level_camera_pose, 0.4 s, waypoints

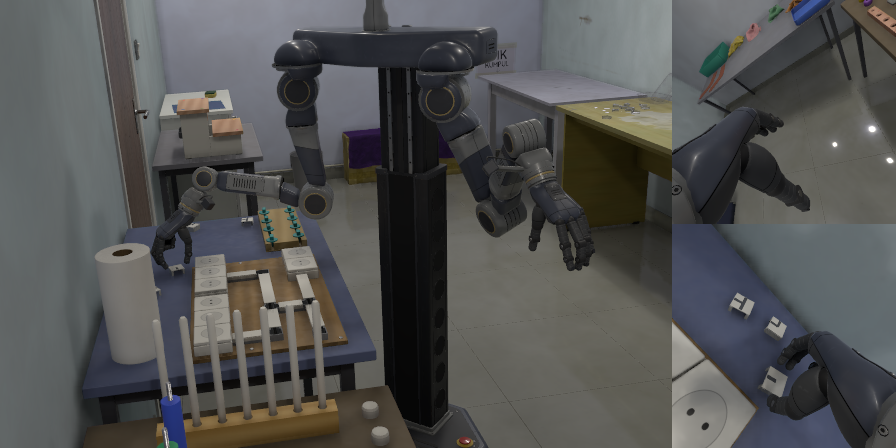R -475 737 1903, 0 100 -1, -90 0 -43, 44, tips 15 17 125, 24 76 125, 6 77 125, -10 40 66, -21 39 59. L 388 556 1367, 0 100 0, -42 0 91, 96, tips 15 12 123, 21 -106 124, 4 -106 125, -13 -107 122, -28 -104 102. Base. Camera 772, -2 33 95, 100 6 0
R381684726500600499410500457044t500500500i500500500m500500500r500500500l500500500 L597639592500600500458500591096t500500500i500500500m500500500r500500500l500500500 B500500500

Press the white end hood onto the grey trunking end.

R381688726500600499410500457044m501501500
